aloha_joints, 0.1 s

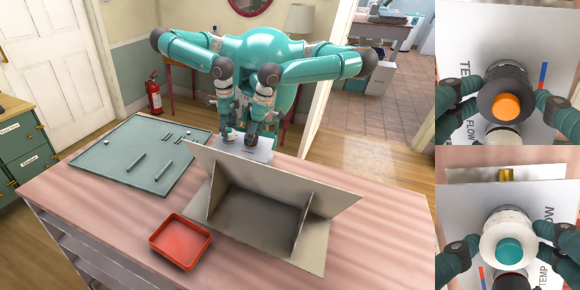R joints 115 50 -86 98 106 -76 -105, 482 -50 974, 0 11 -99, -100 8 1, 45, tips 0 -31 146, 12 30 147, -12 31 147. L joints 113 48 -83 94 -75 78 64, 490 40 974, -1 -13 -99, 100 -8 0, 45, tips 0 31 146, 12 -30 147, -12 -31 147. Torso joints 447. Base. Camera 1198 101 1460, -77 -21 -60, -27 96 1
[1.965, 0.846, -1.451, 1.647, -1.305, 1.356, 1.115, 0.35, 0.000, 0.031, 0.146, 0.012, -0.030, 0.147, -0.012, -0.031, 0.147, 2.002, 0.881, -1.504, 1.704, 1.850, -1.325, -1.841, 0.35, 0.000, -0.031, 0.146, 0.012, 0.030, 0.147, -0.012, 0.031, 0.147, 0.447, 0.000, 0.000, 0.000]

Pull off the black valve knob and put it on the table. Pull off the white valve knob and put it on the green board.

[1.965, 0.846, -1.451, 1.647, -1.305, 1.356, 1.115, 0.21, 0.000, -0.003, 0.131, 0.012, -0.002, 0.138, -0.012, -0.002, 0.138, 2.002, 0.881, -1.504, 1.703, 1.849, -1.324, -1.841, 0.22, 0.000, 0.003, 0.131, 0.012, 0.002, 0.137, -0.012, 0.002, 0.137, 0.447, 0.000, 0.000, 0.000]
